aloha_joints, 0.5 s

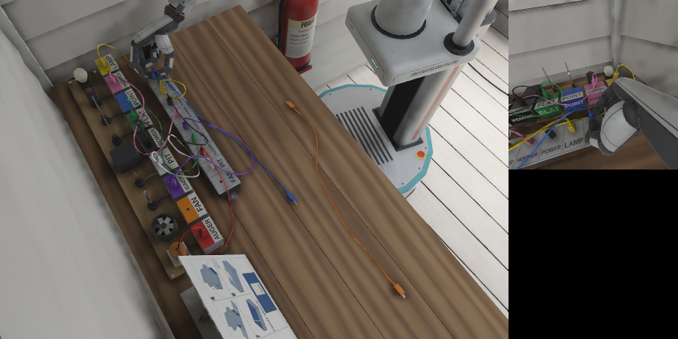R joints 22 56 76 -88 -41 136, 839 -102 48, 18 64 -75, 95 -30 -2, 0, tips 23 51 154, 26 79 157, 9 64 88, -15 62 80, -31 59 72. Torso joints 582. Base. Camera 834 835 1119, -15 -44 -89, -94 34 0
[0.383, 0.971, 1.332, -1.538, -0.722, 2.368, 0.00, 0.023, 0.051, 0.154, 0.026, 0.079, 0.157, 0.009, 0.064, 0.088, -0.015, 0.062, 0.080, -0.031, 0.059, 0.072, 0.582, 0.000, 0.000, 0.000]

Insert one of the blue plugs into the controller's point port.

[0.381, 0.982, 1.330, -1.523, -0.718, 2.352, 0.00, 0.027, 0.071, 0.144, 0.030, 0.059, 0.145, 0.009, 0.064, 0.089, -0.015, 0.062, 0.079, -0.031, 0.059, 0.072, 0.582, 0.000, 0.000, 0.000]
